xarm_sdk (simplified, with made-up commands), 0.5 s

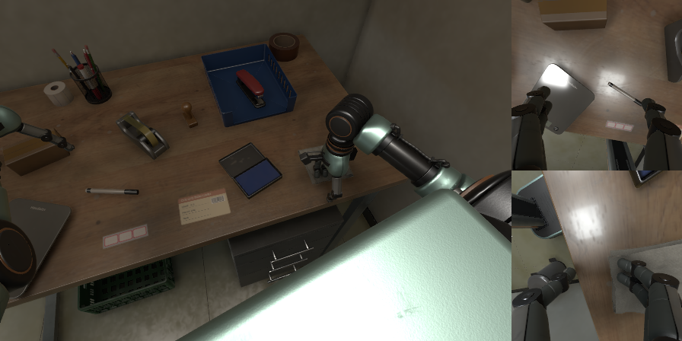R 347 -367 26, -7 2 -100, 94 -34 -7, 60, tips 0 -39 145, 12 37 147, -12 37 147. L 657 237 160, 0 0 -100, 0 -100 0, 126, tips 0 75 145, 12 -74 147, -12 -74 147. Camera 116 -34 647, 48 -26 -84, -47 -88 0
right.set_servo_cartesian([347.3, -366.8, 26.4, -175.9, 0.0, 70.2])
right.set_gripper_position(402)
right.move_thumb(0.0, -39.3, 145.4)
right.move_index(11.5, 37.5, 146.7)
right.move_middle(-11.5, 37.4, 146.8)
left.set_servo_cartesian([656.5, 236.9, 160.1, -179.9, 0.1, 0.0])
left.set_gripper_position(850)
left.move_thumb(0.0, 75.2, 145.4)
left.move_index(11.5, -74.1, 146.5)
left.move_middle(-11.5, -74.1, 146.5)

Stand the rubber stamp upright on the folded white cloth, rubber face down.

right.set_servo_cartesian([353.8, -361.4, 48.4, -186.6, 2.3, 72.6])
right.set_gripper_position(405)
right.move_thumb(0.0, -39.7, 146.1)
right.move_index(11.5, 37.7, 146.7)
right.move_middle(-11.5, 37.7, 146.9)
left.set_servo_cartesian([656.5, 236.8, 160.2, -179.9, 0.1, 0.0])
